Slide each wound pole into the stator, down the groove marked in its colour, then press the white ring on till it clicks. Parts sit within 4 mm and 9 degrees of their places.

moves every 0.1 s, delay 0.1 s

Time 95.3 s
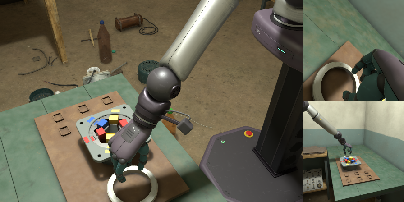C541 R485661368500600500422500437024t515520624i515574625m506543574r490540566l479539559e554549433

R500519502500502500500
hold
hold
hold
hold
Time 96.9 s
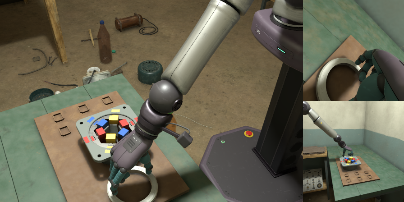C541 R485668367500600500420500440085t515488622i516607620m504569610r488550597l479539579e555555427

Rt501490490m501527493r502546494l492562487
Rm501510495r503522491l500525484
Rt501499498m500505498r502511494l502508491
R500504502t500504505i500496505m500497504r501498503l503495504
R500511502m500496504r500495504
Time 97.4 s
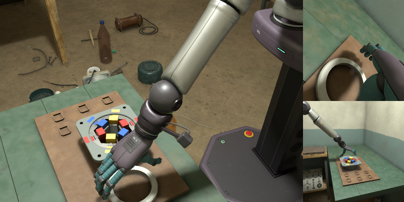C541 R485668367500600500420500440096t515464606i521629607m504629608r488629606l470621589e555555427

R500517502i500496504m500495504r500494505l501494505
R501517501t500504503i500493505m500495504r500495504l500495504
R501513501i500493505m500495504r500495504l500489508
R501508501t500504502i500494504m500495504r500494504
R500504501t500503502i500494504m500495504r500494504
